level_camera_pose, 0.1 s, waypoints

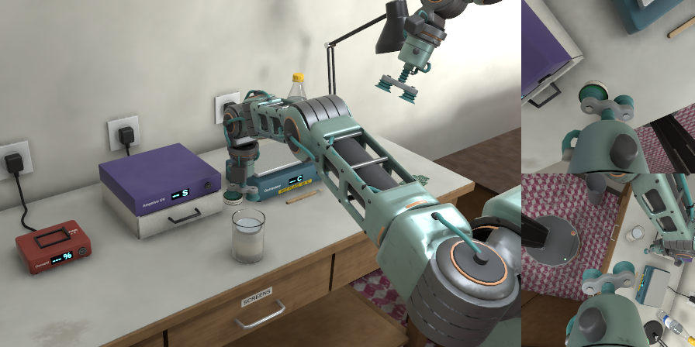R 256 379 1007, -38 91 -18, -88 -29 36, 40. L -24 683 1142, 0 100 0, 98 0 -22, 0. Camera 760, 1 48 88, 100 -3 0
R564595502462591482412471536040 L494671535500600500598500478000

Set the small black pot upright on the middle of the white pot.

L494663535501600499598499478000
